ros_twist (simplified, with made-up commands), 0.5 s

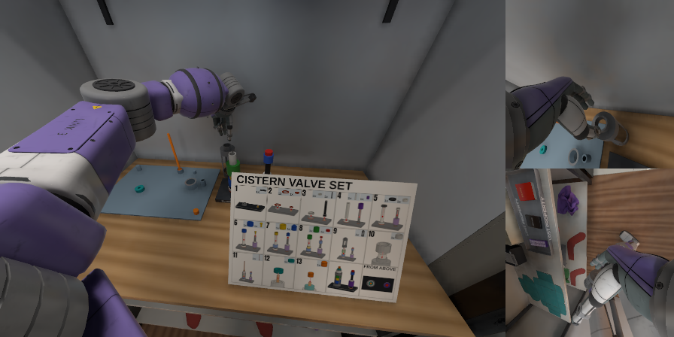R 140 -107 677, 11 99 -12, 17 -14 -97, 96, tips 15 -12 123, 21 106 124, 4 106 125, -13 107 122. L 614 508 1025, 0 -1 -100, -39 -92 1, 44, tips 15 -17 124, 24 -77 125, 6 -77 125, -10 -40 66. Base. Head 35 37. Camera 153 50 1340, 65 45 -61, 57 -82 0

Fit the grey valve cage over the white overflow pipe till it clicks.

right_twist: {linear: {x: 0.000, y: 0.000, z: 0.000}, angular: {x: 0.00, y: 0.00, z: 0.00}}
right_gripper: {position: 0.096}
right_thumb: {thumb_x: 0.000, thumb_y: 0.000, thumb_z: 0.000}
right_index: {index_x: 0.000, index_y: 0.000, index_z: 0.000}
right_middle: {middle_x: 0.000, middle_y: 0.000, middle_z: 0.000}
right_ring: {ring_x: 0.000, ring_y: 0.000, ring_z: 0.000}
left_twist: {linear: {x: -0.002, y: -0.001, z: -0.024}, angular: {x: 0.00, y: -0.01, z: 0.00}}
left_gripper: {position: 0.044}
left_thumb: {thumb_x: 0.000, thumb_y: 0.000, thumb_z: 0.000}
left_index: {index_x: 0.000, index_y: 0.000, index_z: 0.000}
left_middle: {middle_x: 0.000, middle_y: 0.000, middle_z: 0.000}
left_ring: {ring_x: 0.000, ring_y: 0.000, ring_z: 0.000}
cmd_vel: {linear: {x: 0.000, y: 0.000}, angular: {z: 0.000}}
head: {pan: 0.00, tilt: 0.00}
